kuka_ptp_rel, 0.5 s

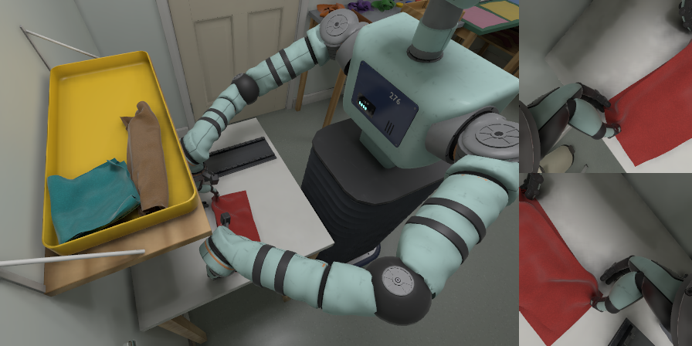R joints 62 27 -46 72 90 -107 79, 536 -85 27, -55 6 -83, 84 6 -54, 35, tips 13 18 104, 18 63 105, 3 67 106. L joints 80 40 -81 72 108 -79 71, 544 123 27, -55 -7 -83, -83 5 55, 35, tips 13 -18 105, 18 -65 106, 3 -66 107. Torso joints 226. Base. Camera 583 335 709, -26 -53 -80, -91 41 3

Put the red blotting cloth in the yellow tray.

R: PTP_REL {A1 -3.60, A2 4.70, A3 1.59, A4 10.99, A5 -8.85, A6 6.66, A7 -4.91}
R: GRIP(43.4)
R: SET_thumb({thumb_x 0.0, thumb_y -6.1, thumb_z 1.0})
R: SET_index({index_x 0.0, index_y 6.0, index_z 0.3})
R: SET_middle({middle_x 1.1, middle_y -2.4, middle_z -1.6})
L: PTP_REL {A1 -1.36, A2 6.96, A3 1.02, A4 11.70, A5 -12.55, A6 8.38, A7 2.45}
L: GRIP(40.3)
L: SET_thumb({thumb_x 0.1, thumb_y 5.0, thumb_z 0.0})
L: SET_index({index_x -0.1, index_y -0.1, index_z -1.0})
L: SET_middle({middle_x 0.0, middle_y 0.8, middle_z -2.0})
